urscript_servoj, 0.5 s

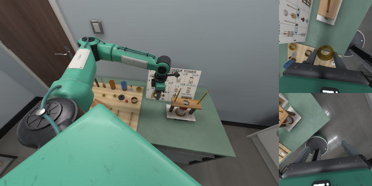R joints 109 64 -94 118 -77 97 -125, 487 -312 1149, 0 0 -100, 0 -100 0, 110. L joints 91 50 -97 118 88 -84 16, 499 207 1003, -1 0 -100, -80 -60 1, 57. Torso joints 685. Base. Head 38 49. Camera 117 48 1473, 51 41 -76, 62 -78 0
servoj([1.9042, 1.1106, -1.6464, 2.0566, -1.3358, 1.6974, -2.1860]) # right
rq_move(0) # right
servoj([1.5954, 0.8730, -1.6884, 2.0664, 1.5446, -1.4744, 0.2709]) # left
rq_move(124) # left
set_torso([0.685])
set_base([0.000, 0.000, 0.0000])
set_head([0.6682, 0.8540])

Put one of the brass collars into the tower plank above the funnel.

servoj([1.9132, 1.1109, -1.6528, 2.0569, -1.3314, 1.6969, -2.1863]) # right
servoj([1.7069, 0.6468, -1.6243, 1.8495, 1.6841, -1.5670, 0.3288]) # left
rq_move(138) # left
set_torso([0.683])
set_base([0.000, 0.000, -0.0002])
